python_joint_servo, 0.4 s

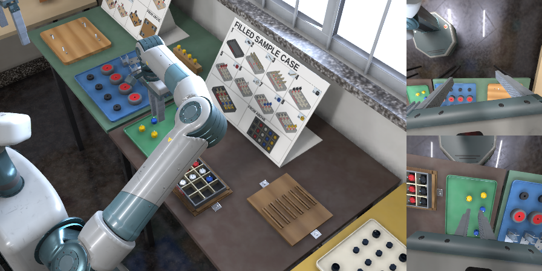R joints 120 5 -102 86 -60 85 -96, 560 71 64, -1 -1 -100, 14 99 -1, 24. L joints 14 136 6 98 138 -102 10, 352 505 275, 0 0 -100, 0 100 0, 128. Torso joints 379. Base. Camera -54 -776 1093, 47 49 -74, 71 -70 -1
right.servo_j([2.088, 0.096, -1.779, 1.496, -1.042, 1.479, -1.684])
right.gripper.move(0.024)
left.servo_j([0.246, 2.367, 0.100, 1.709, 2.412, -1.784, 0.172])
left.gripper.move(0.128)
torso.move(0.379)
base.move(0.000, 0.000, 0.000)

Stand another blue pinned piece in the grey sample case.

right.servo_j([2.069, 0.033, -1.782, 1.440, -1.053, 1.462, -1.678])
left.servo_j([0.247, 2.367, 0.101, 1.709, 2.414, -1.784, 0.173])
